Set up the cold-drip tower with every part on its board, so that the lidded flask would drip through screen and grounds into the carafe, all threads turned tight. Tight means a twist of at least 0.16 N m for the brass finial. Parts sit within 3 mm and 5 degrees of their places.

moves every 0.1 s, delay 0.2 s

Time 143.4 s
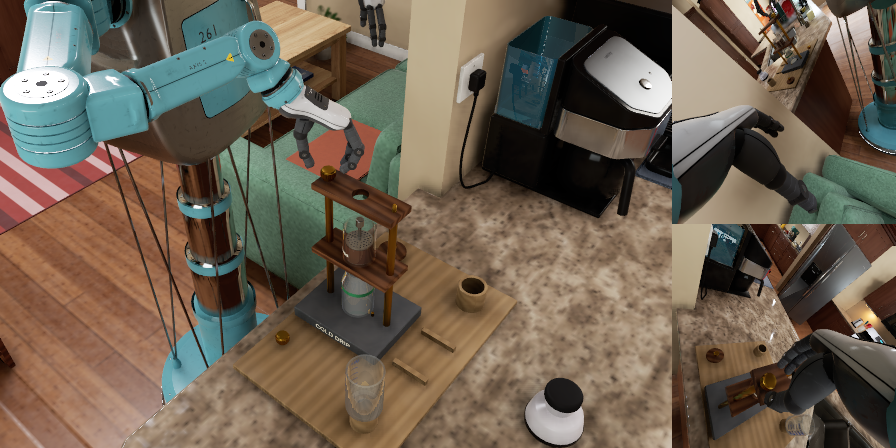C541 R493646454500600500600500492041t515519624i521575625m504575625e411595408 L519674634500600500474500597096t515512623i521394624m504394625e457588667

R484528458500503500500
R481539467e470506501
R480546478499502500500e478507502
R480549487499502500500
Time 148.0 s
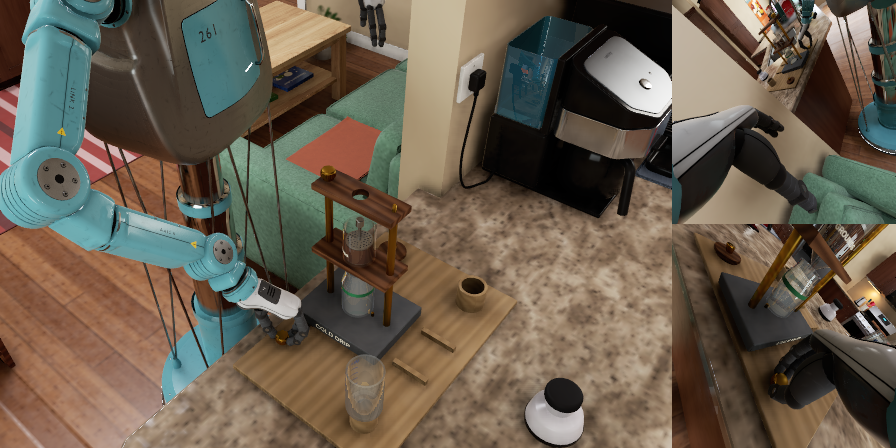C541 R472727434500600500599500484017t515530623i521561625m504563625e400629416 L519674634500600500474500597096t515512623i521394624m504394625e458588667

hold
hold
R500491500
R500481500
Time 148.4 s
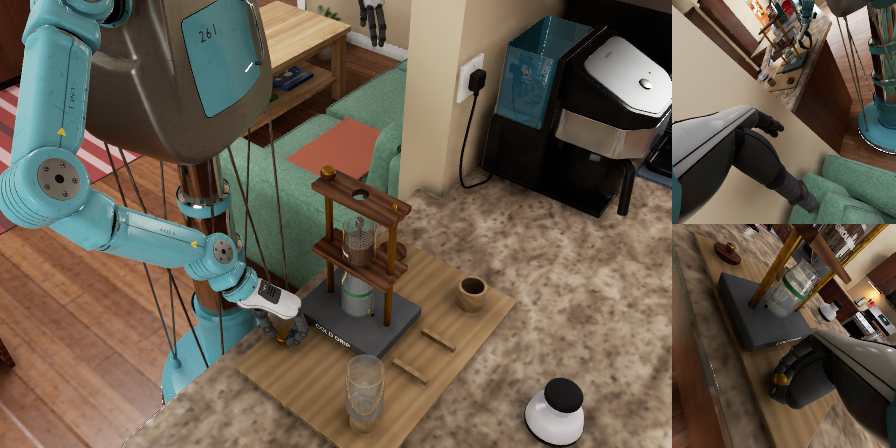C541 R472727434500600500599500484017t515530624i521561625m504562625e400629416 L519674634500600500474500597096t515512623i521394624m504394625e458588667

R502471498
R504464495500498500500
R510457488500496500500t500511498i500493498m500496499e499468488
R515453483500493500500t500512497i500492497m500495498
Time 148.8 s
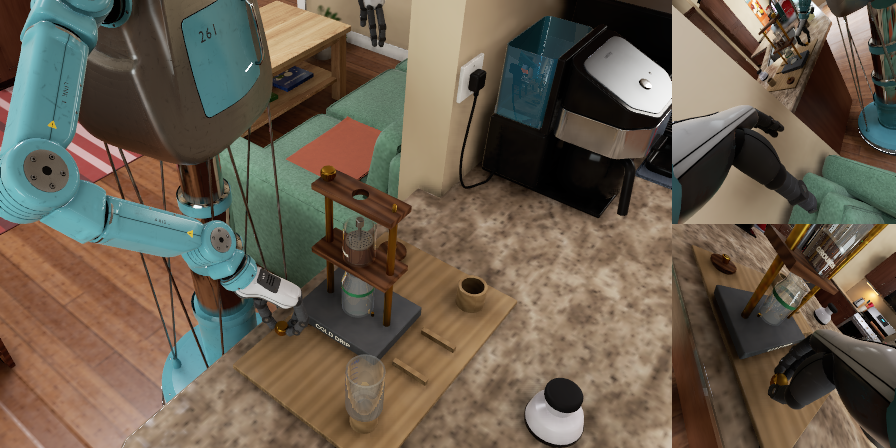C541 R473716433500600500599500485017t515530624i521560625m504562625e398621413 L519674634500600500474500597096t515512623i521394624m504394625e458588667

R519451483500492500500t501514496i500491497
R519450485500492501500m501494498
R519449489500492501500t501515496i499491497m501493498
R519448493501492500500
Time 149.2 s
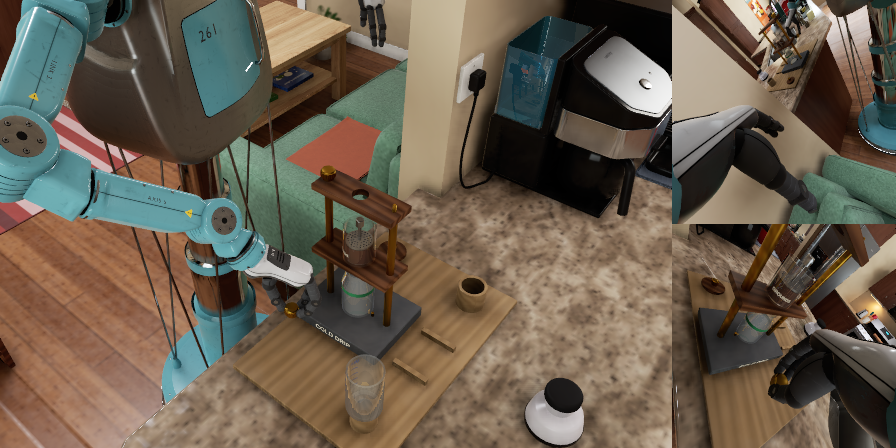C541 R480696426500600499600500496016t515530624i522560625m504562625e399607409 L519674634500600500474500597096t515512623i521394624m504394625e458588667

R518447496501492500500
R519447499500493500500e504476498
R521448503500493500500e510479499
R524450506500493500500e514482499
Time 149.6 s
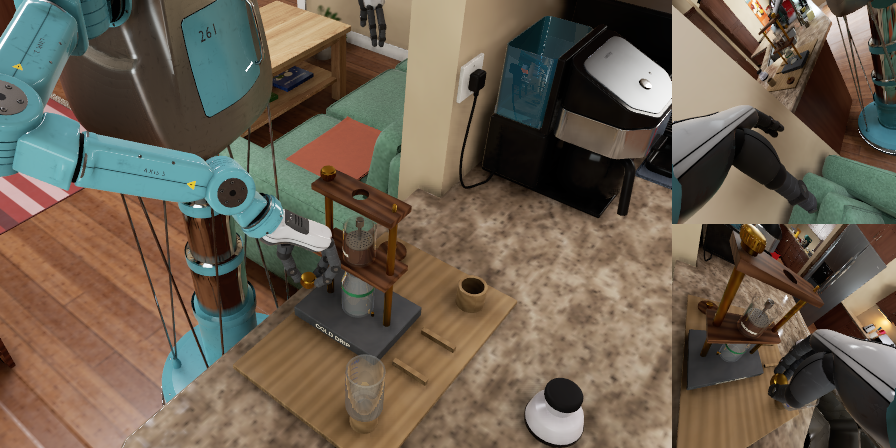C541 R488673424500600500600500507016t515530624i521560625m504562626e399596407 L519674634500600500474500597096t515512623i521394624m504394625e458588667

R529454510500494500500e520485501
R534459514500495500500e529484503
R539466519500496501500
R542473521500497500500
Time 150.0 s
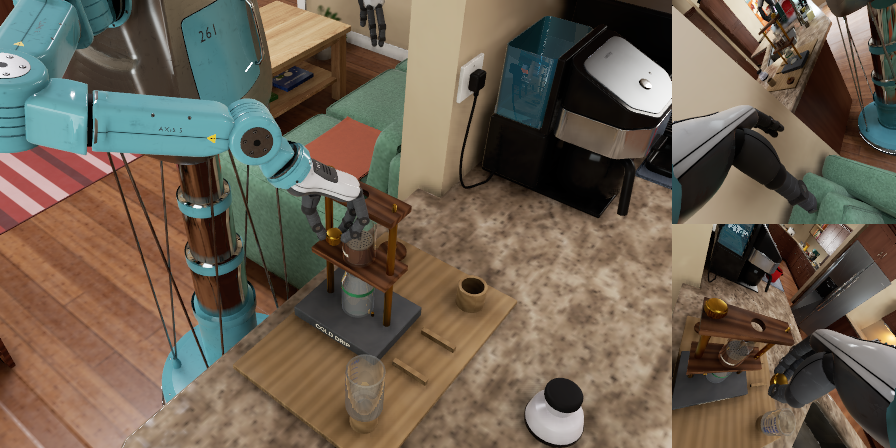C541 R500654428500600500599500516016t515530624i521560625m504562626e408589408 L519674634500600500474500597096t515512623i521394624m504394625e458588667

R541481522
R536490519
R523501513
R510509506
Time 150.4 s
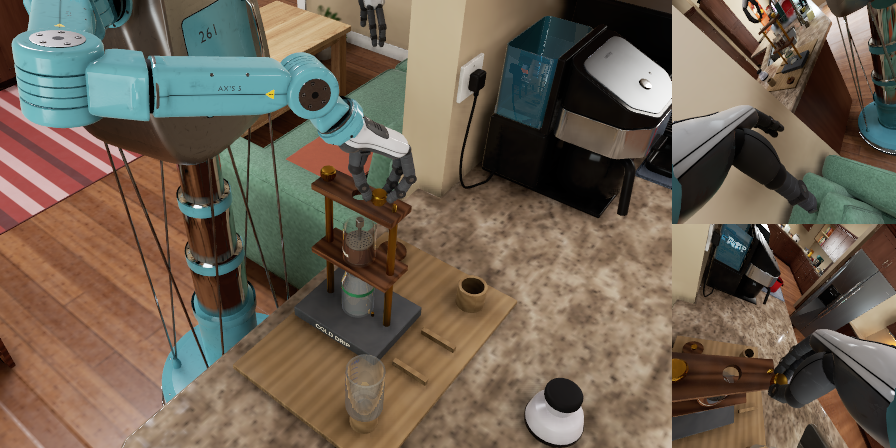C541 R517645437500600500598500519016t515530624i521560625m504562626e425585412 L519674634500600500474500597096t515512623i521394624m504394625e458588667

R502508501
Rt500510497i500494498m500495498
hold
hold
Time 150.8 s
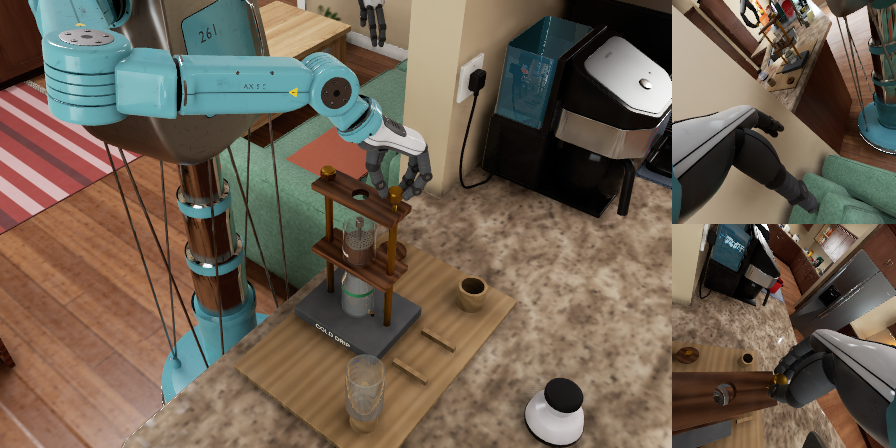C541 R519648439500600500598500519016t515530624i521560625m504562626e428586413 L519674634500600500474500597096t515512623i521394624m504394625e458588667

hold
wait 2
R500502500499500500500
R500504501496500498500
R500505502495500498500
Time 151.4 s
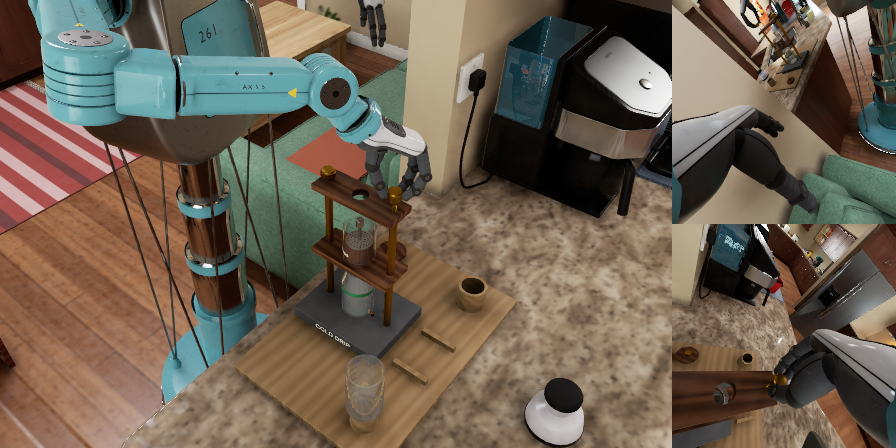C541 R519648439500600499598500519016t515530624i521560625m504562626e428586413 L519674634500600500474500597096t515512623i521394624m504394625e458588667

R500505501e502498501
R500505501e502498501
R500505500
R500505500
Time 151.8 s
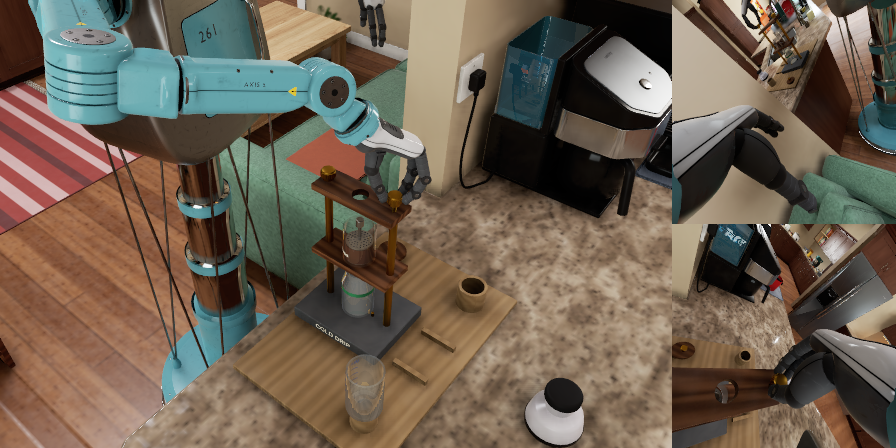C541 R519650439502600495598499519016t515530624i521560625m504562626e428586413 L519674634500600500474500597096t515512623i521394624m504394625e458588667

R500504500
R500502500
R500502500
Rt501511497m500494497
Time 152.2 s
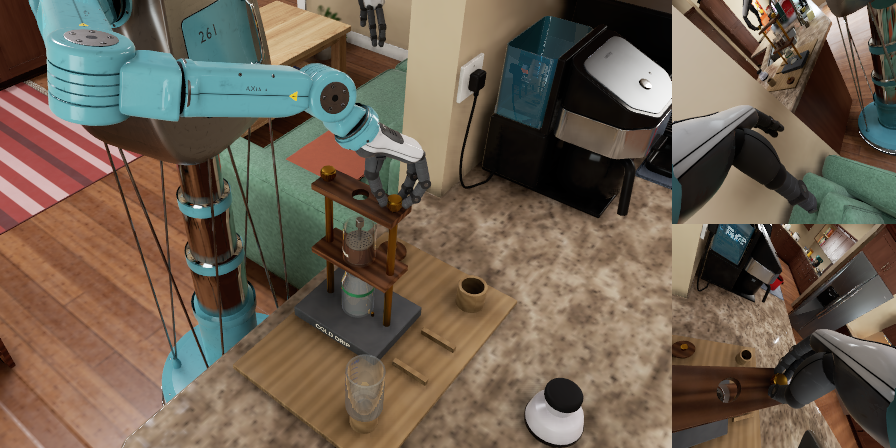C541 R519652439502600495598499519016t515530624i522560625m504562626e428586413 L519674634500600500474500597096t515512623i521394624m504394625e458588667

Ri499495498
Ri499495499
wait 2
R500501500500507500500t501510497m501495498
R500501500500517500500t501509498
R500501500500531500500e506506502
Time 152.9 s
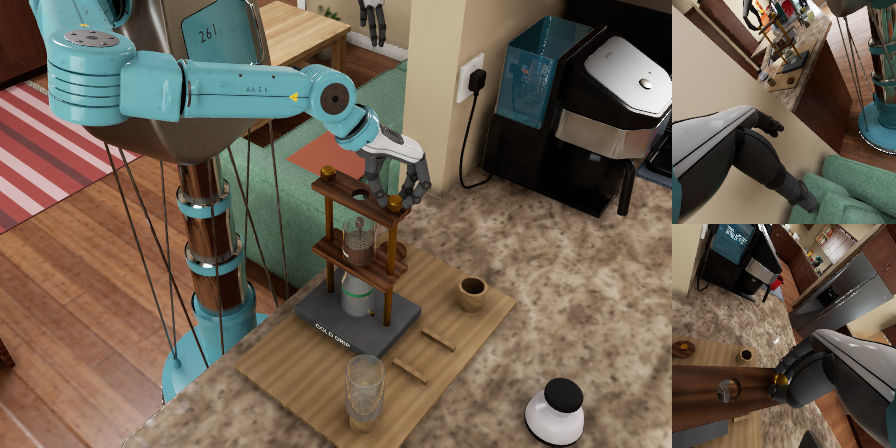C541 R519652439502600495599499515016t515530624i521560625m504562625e429586413 L519674634500600500474500597096t515512623i521394624m504394625e458588667

R501501499501543500500t501510498i500494498m500494498
R501501499501550500500t501511497
R501501499501551500500i500493498m500493498
R501501498501551499500e535501521
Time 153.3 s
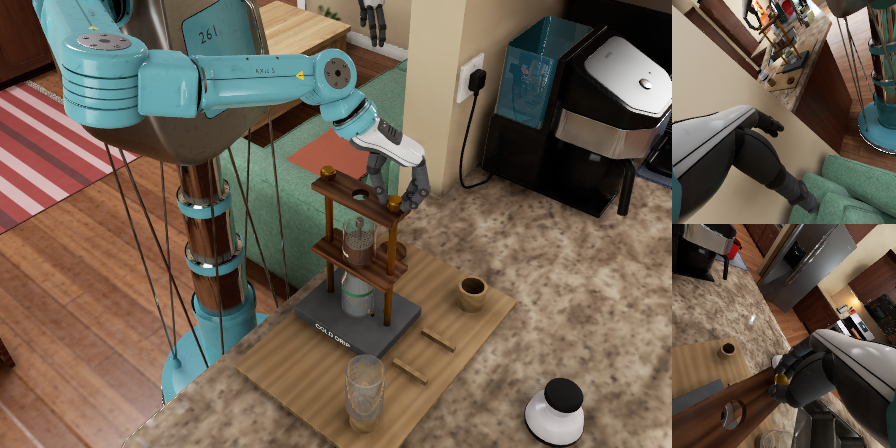C541 R520652439499600496592499460016t515531624i521560626m504563625e434588416 L519674634500600500474500597096t515512623i521394624m504394625e457588667

R500501498501551499500
R500501498500551500500e535502527
R500501498500550500500e533502529
R499501498500550499500
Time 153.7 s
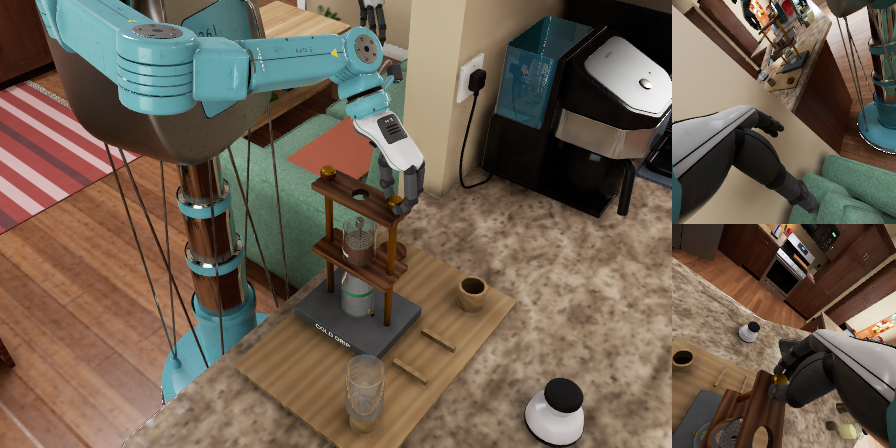C541 R520652438498600499541500409016t515530624i522560626m504562626e449589426 L519674634500600500474500597096t515512623i521394624m504394625e457588667

R499501499500549499500
R498501499500544499500e525504529
R498501500500536499500e519496525
R499500500500521499500
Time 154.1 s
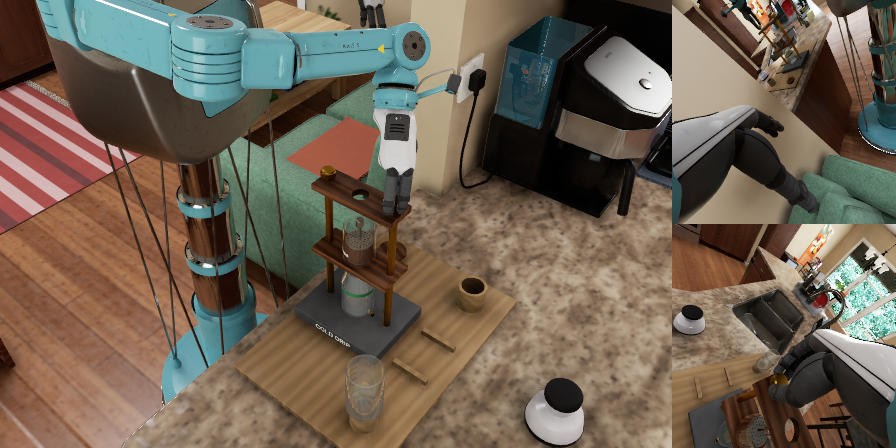C541 R520652437499600500472500404016t515530624i522559625m504562625e460591438 L519674634500600500474500597096t515512623i521394624m504394625e458588667

R499500500500508500500
R499501501500501500500
hold
hold
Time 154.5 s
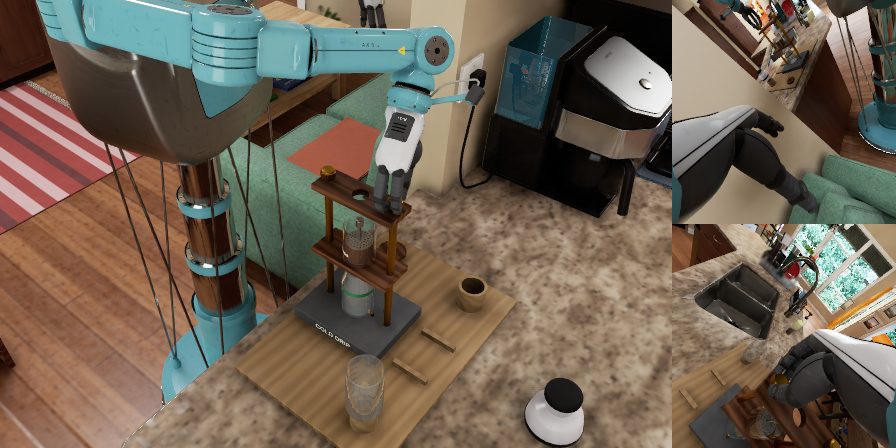C541 R520652437500600500453500412016t516530624i522560626m504562625e463591442 L519674634500600500474500597096t515512623i521394624m504394625e457588667

R500500500500500500500
hold
hold
hold
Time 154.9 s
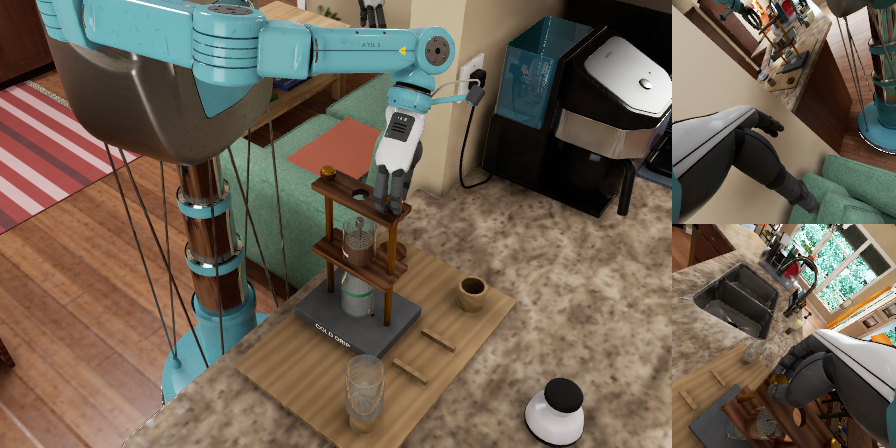C541 R520652437500600500453499412016t516530624i522559626m504562625e463591442 L519674634500600500474500597096t515512623i521394624m504394625e457588667

R500500500500500500500
hold
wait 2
R500500500500495500500t500508498i499496499m501496499
R499501500500489500500t500502500i500499500m500499500
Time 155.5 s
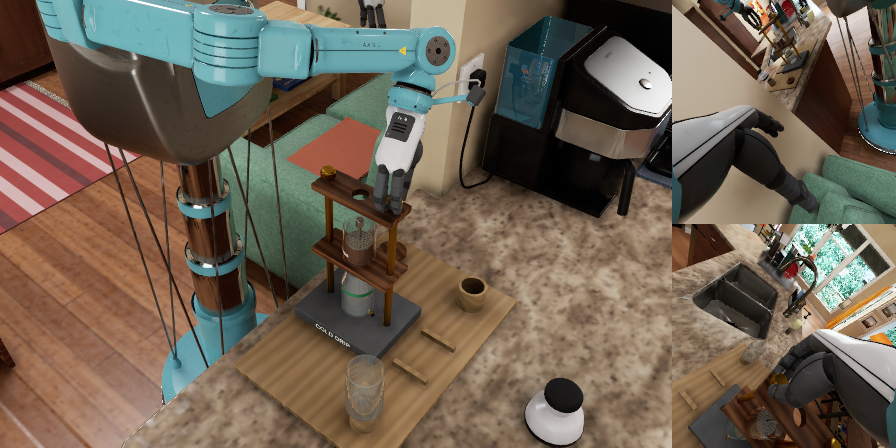C541 R520652437500600500453499412016t516530624i522559626m504562625e463591443 L519674634500600500474500597096t515512623i521394624m504394625e457588667

R499501501501479500500t500499500i500501500m500501500
R500501501501470500500t499499500i500501500m500502500
R499501501500461500500t499498500i500502500m500503500
R499500501500455500500t499498500i500502500m500503500e472486471
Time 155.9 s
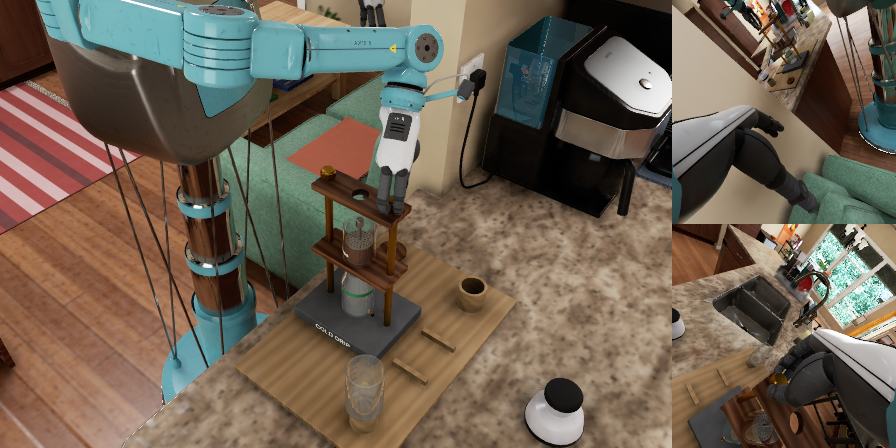C541 R520652438499600500480500402019t517528625i522562626m504563626e459589437 L519674634500600500474500597096t515512623i521394624m504394625e457588667

R499500501501452500500t499494500i500507499m500506500
R499499501501452500500i500508499
R499500500500452500500t499498500i500506500
R499500500500452500500i499502500e465497476
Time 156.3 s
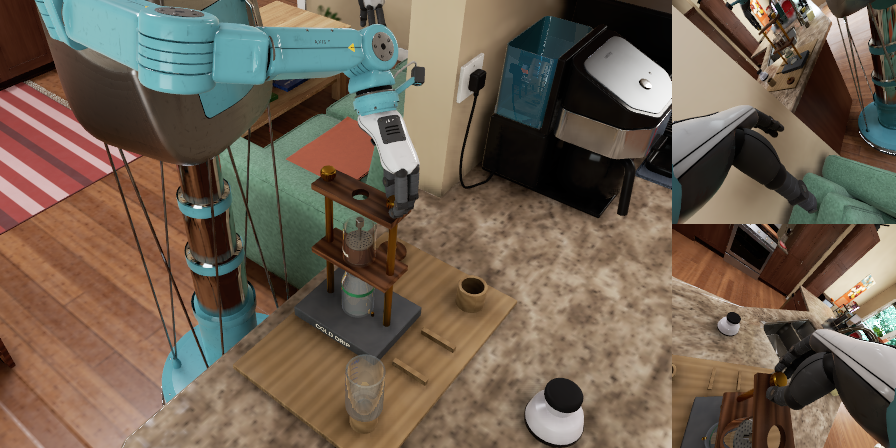C541 R520652438499600500546500411029t515524625i522568625m504568626e447585425 L519674634500600500474500597096t515512623i521394624m504394625e457588667

R499500500501452500500
R499499500501452500500
R499500500501455500500e476500488
R499500499501459500500e486496494
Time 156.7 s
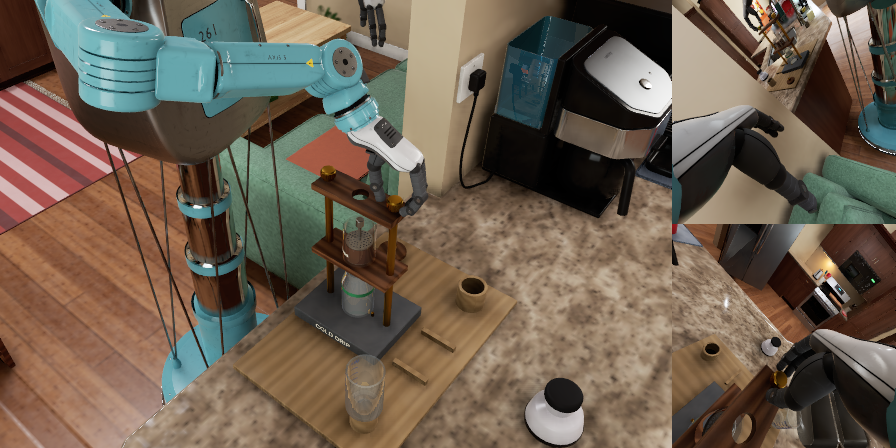C541 R519652438499600500593501463031t515524625i521570625m504569626e433585416 L519674634500600500474500597096t515512623i521394624m504394625e458588667

R500500499500462499500
R501500499500464499500
R501499499500465500500
R500500499500463500500e504527500 Le500499500
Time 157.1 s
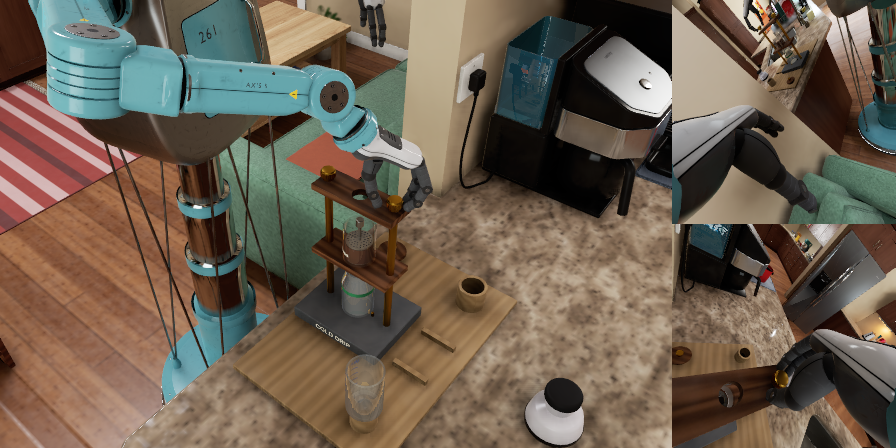C541 R519652438500600500598500518031t515524625i521570625m504569626e428585414 L519674634500600500474500597096t515512623i521394624m504394625e457588667

R499500500500459500500e511537504
R499501499500456500500
R500501499500453500500
R500500500500454500500
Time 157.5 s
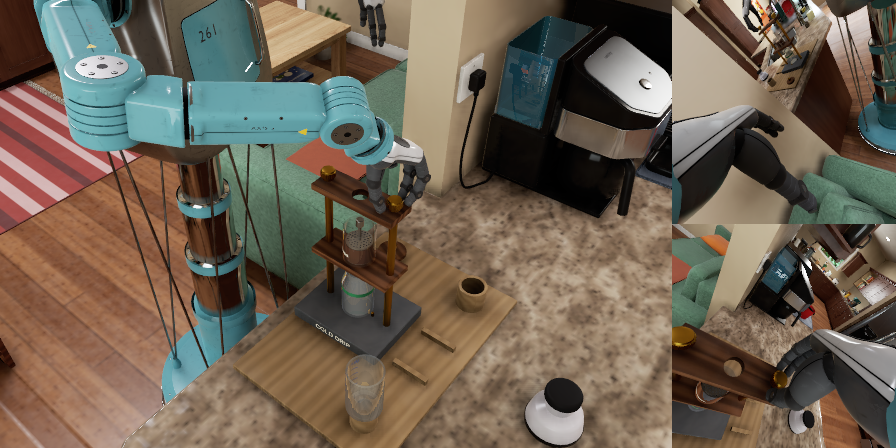C541 R519652438500600500572500569031t515524625i521570625m504569626e433597415 L519674634500600500474500597096t515512623i521394624m504394625e458587667

R500500500500458500500
R500500500500469500500
R500500500499484500500
hold
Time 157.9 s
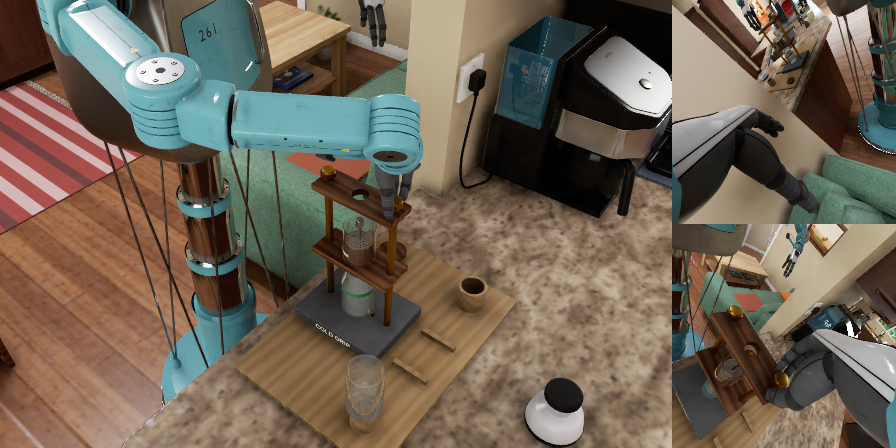C541 R519653438500600501522499597031t515524625i521570625m504569626e448600426 L519674634500600500474500597096t515512623i521394624m504394625e458587667

hold
hold
hold
hold
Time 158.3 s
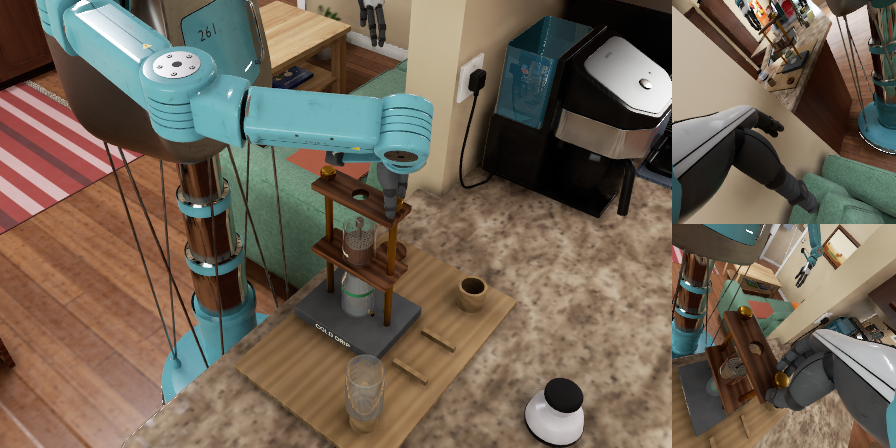C541 R519652437500600500518500598031t515524625i521570625m504569626e450600427 L519674634500600500474500597096t515512623i521394624m504394625e458587667

hold
R500500500500501500500t500506500i500495500m500494500
R501500500500503500500t500512500i500489500m500488500
R501500500500505500500t500512500i500488500
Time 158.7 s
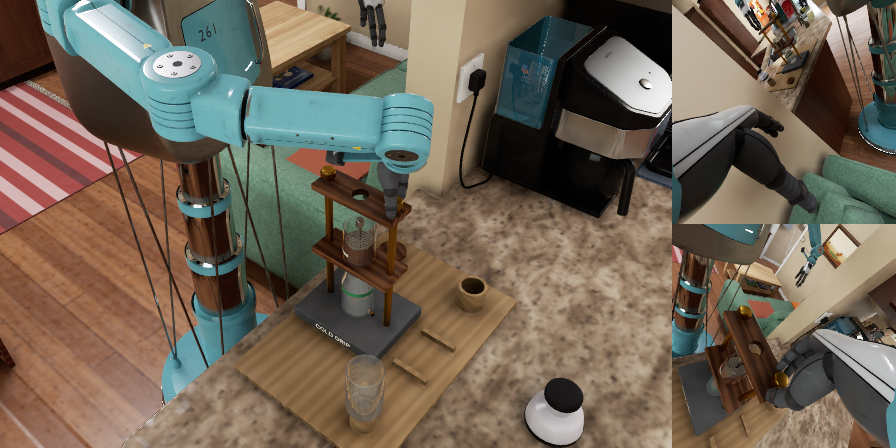C541 R519652438500600500519500598029t515525625i521569625m504569626e449600427 L519674634500600500474500597096t515512623i521394624m504394625e458587667

R500500500500508500500t500504499i500498499m500499499
R500500499500516500500t501507497i500498498m500499497e481497485
R500501499500526500500t501512495i500496497m500498497
R500500500500537500500t501507498i500497499m500498499
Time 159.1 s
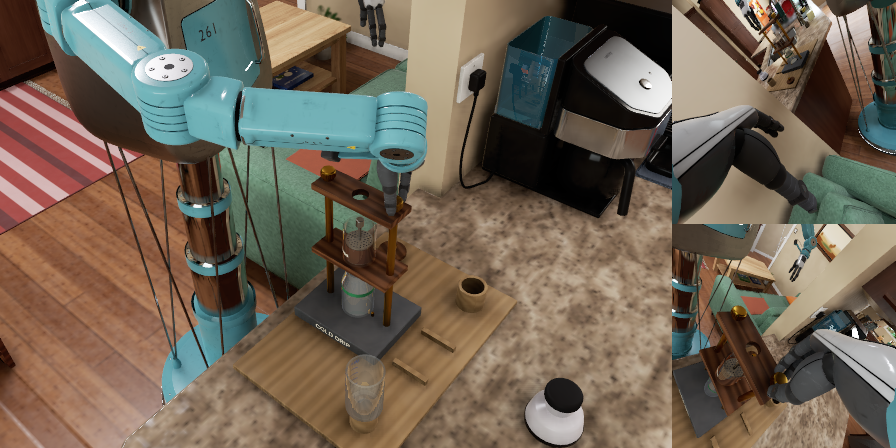C541 R519652438500600500532501595019t515530625i521563625m504564626e445600423 L519674634500600500474500597096t515512623i521394624m504394625e458588667

R500499501500546499500t501508498i500495499m501497499
R500499501500547499500t501508498m501496499e466485482
R500500501500543499500t501509497i499494498
R501500501501540500500m500495498
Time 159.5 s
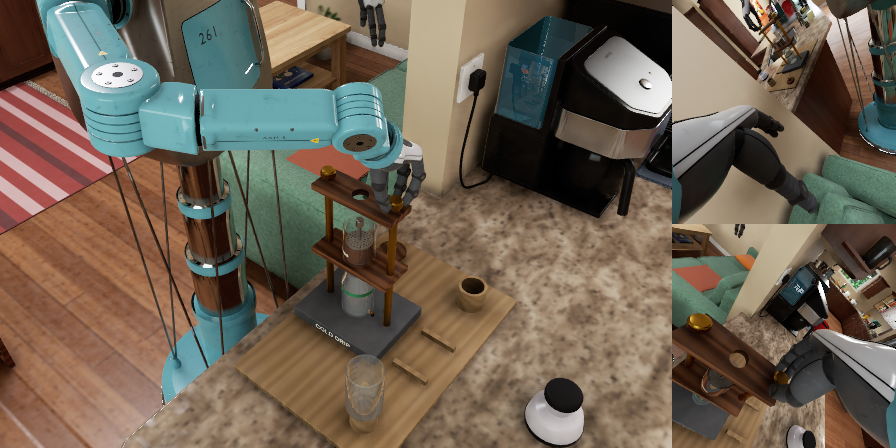C541 R519652438500600499580501560017t515532624i522563625m504564625e431596414 L519674634500600500474500597096t515512623i521394624m504394625e457588667

R501500501501538500500t501510497i499493498m500494498
R500500500501538500500
R500499500500540500500
R501499500500544500500
